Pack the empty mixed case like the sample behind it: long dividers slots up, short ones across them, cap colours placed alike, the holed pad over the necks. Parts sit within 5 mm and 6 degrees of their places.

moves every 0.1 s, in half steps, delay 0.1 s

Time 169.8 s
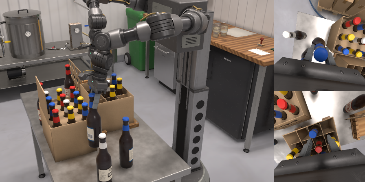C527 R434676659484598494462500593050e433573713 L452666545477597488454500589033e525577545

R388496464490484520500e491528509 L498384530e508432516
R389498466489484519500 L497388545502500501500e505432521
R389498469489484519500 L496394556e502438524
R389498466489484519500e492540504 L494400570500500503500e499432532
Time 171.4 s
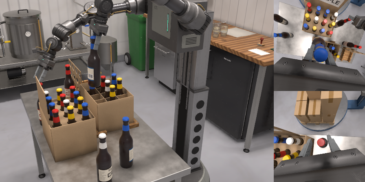C527 R363678635458582461432500574050e434599704 L447623613474596495454492588033e511543577

L498540575e462522542
L500570554502500501500e459542530
L499584539e459552520
R500498500 L502574521e469546512
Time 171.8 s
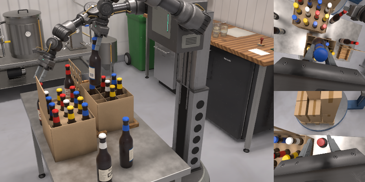C527 R363678636458582461432500574050e434599704 L446632630472596496454490588033e502548586

L503548510e482530504
L504522505e493516500
L503508502e498506499
L503498500502500501500e501500498
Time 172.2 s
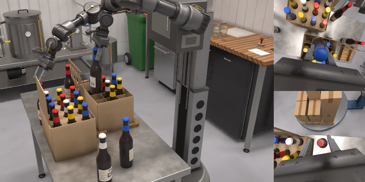C527 R363678636458582461432500574050e434599704 L446645633473596497454490588033e497556588

Le502496497
L503494500
hold
L502498501
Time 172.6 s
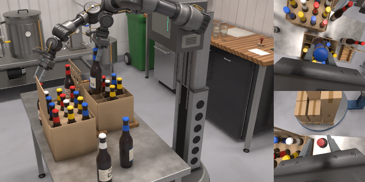C527 R363678636458582461432500574050e434599704 L446645633472596497454489588033e497556588

L503510502
L503526502
L497528500503500500500
L492520497
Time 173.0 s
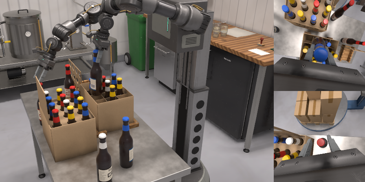C527 R363678636458582461432500574050e434599704 L446649633472596497454489588033e496559588

L496514492
L503508492499500502500
L505506496
L504510505497500500500
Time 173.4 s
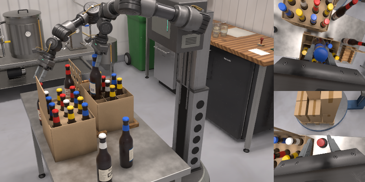C527 R363678636458582461432500574050e434599704 L445654632473596498454489588033e495562587

L499522514493500500500
L496536519490500497500
L496552519490500497500
L497562515493500500500e476540540
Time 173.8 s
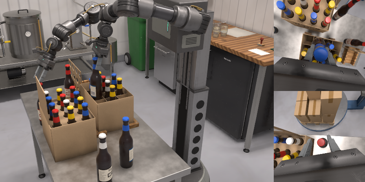C527 R363678635458582461432500574050e434599704 L445660634474596493454494589033e491566592

L500568507e481546526
L502564501497500500500e486548512
L504538501e491532509
L504508501500500500500e498506503
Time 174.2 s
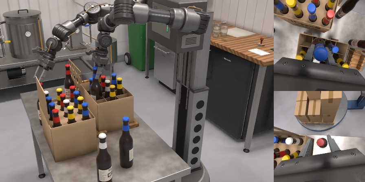C527 R363678636458582461432500574050e434599705 L444675636474596489454498589033e487577598

Le500496500
hold
hold
hold
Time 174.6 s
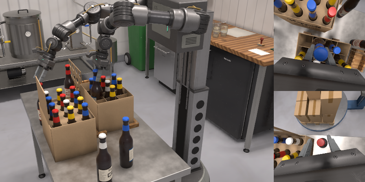C527 R363678636458582461432500574050e434599704 L444677636475596489454498589033e487578598

R500510500 L499534502500500500500
R502524501 L498572503498500499500
R502544501 L499586504
R500552500 L498574506498500499500
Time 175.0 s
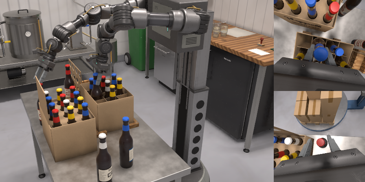C527 R363681636458582461432500574050e435601704 L444685636475596489454498589033e485584600

R503546500 L500548503
R503532500500500500460 L502528501500500500517
R503516500500500500460 L503506500e502520494
R503508500500500500460 Le502514494
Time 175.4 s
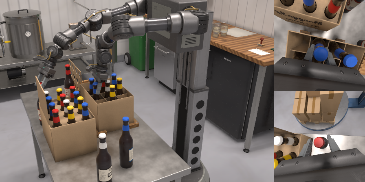C527 R363691636458582461432500574050e438610700 L443698637476596489454499589033e484594602

L501498498
R500500500500500500465 L500496500
L502478501
L502454501
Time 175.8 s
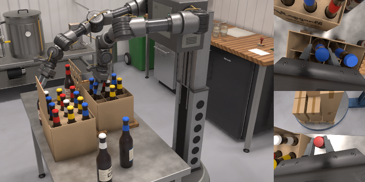C527 R363691636458582461432500574029e438611700 L443697637476596488454499589050e485596601

R500502500 L500426500
R500498500 L501408496
R500478500 L504426481499502502500
R500452500 L507454460
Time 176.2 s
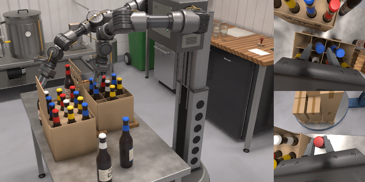C527 R363691636458582461432500574029e438611700 L444683637475596488454499589050e485585599

R498412499 L510478431498504503500
R503382500 L516490406495506506500
R506372499 L523498393495506506500e540488413
R506374499 L522498390497506508500e547490411
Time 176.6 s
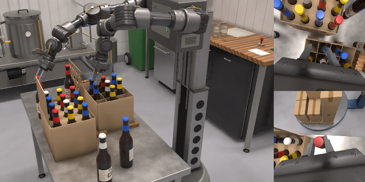C527 R363677636458582461432500574029e434598705 L445677623472595487457500590050e490579586

R503378500 L521498389497506508500e555496407
R506378499 L518498390497506508500e560500410
R518382498 L518500390497506508500e567498415
R531384495499498502500 L519498388496506509500
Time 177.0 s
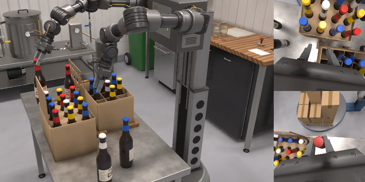C527 R363652636458582461432500574029e433580708 L449676599467593486461499592050e502578566

R547388492499496502500 L522496390496508509500
R561396490500494500500 L521496392497508508500
R574408487500494500500 L520498391497506508500
R585422485500492500500 L518498390497506508500e588526436
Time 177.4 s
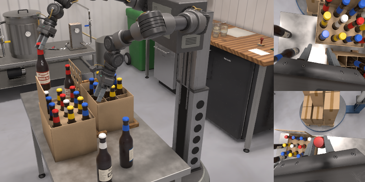C527 R372629634459582461431500572029e436564713 L453676575460591486466500594050e519579550

R597450481500492500500 L520498391499506509500
R609476482500492500500 L519498388497506510500
R617492478498490499500e509472514 L518498390496506509500
R614494479498490499500e511474505 L519496392497506508500
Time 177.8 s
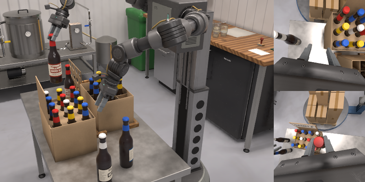C527 R392619630461582459427499568029e438554718 L457676551454588486470499595050e538584537

R614496482500490500500e514476495 L519496392499506509500
R614496482500490500500e514478488 L519498392497508510500e562526479
R617496478500490500500e517478480 L520498394496506509500e552528483
R614496479500490500500e522478474 L519498402497506508500
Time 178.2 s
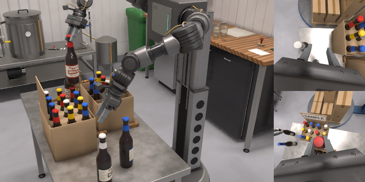C527 R416619626464582455422500562029e441549717 L461676527448585487475499597050e552588532

R607496481500490500500e524478470 L512504432
R598496484500492500500e525480469 L507510460499502504500
R583496488500492500500e522482469 L502510484
R566496491500494500500e520486475 L502506494
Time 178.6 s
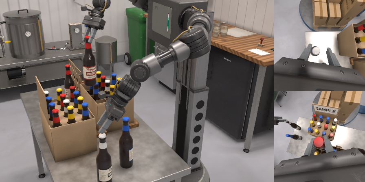C527 R440619622467582453418500557029e446545711 L463677511444582488478499598050e557591531

R546494494e516488482 L501500498
R531498498500498500500e511494488
R516502499e503498492
R507516500e497508493
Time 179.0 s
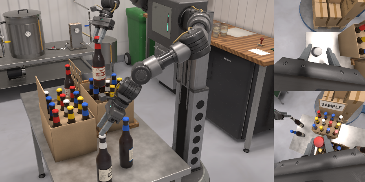C527 R450619620469582452416500554029e449543707 L464678510444582488478499598050e557592531

R502550504e488530486
R500578503e481548479
R500572503e482546480
R502548501e489532487 L500500500
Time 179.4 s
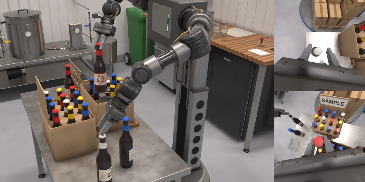C527 R451630620469582452416500554029e447549703 L464678510444582488478500598050e557592531

R503524502e495516494
R504508505e500504497
hold
R503496502
